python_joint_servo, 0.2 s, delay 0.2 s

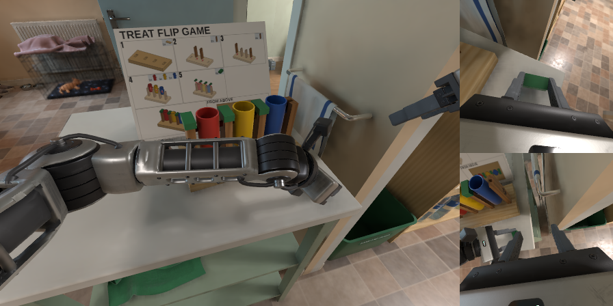R joints 88 92 -63 126 -88 78 23, 399 -347 194, 56 13 -82, 23 -97 0, 58. L joints 73 -1 -89 93 -133 50 35, 396 -236 33, 29 -69 -66, -92 -39 -1, 46. Torso joints 347. Base. Camera 123 -7 377, 74 -6 -67, -9 -100 0
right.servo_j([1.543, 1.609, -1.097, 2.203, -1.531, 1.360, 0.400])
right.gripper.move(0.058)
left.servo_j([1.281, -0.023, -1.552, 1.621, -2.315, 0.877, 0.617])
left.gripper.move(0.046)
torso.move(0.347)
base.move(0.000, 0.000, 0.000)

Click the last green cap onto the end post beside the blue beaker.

left.servo_j([1.429, 0.041, -1.449, 1.581, -1.991, 0.834, 0.293])
left.gripper.move(0.035)
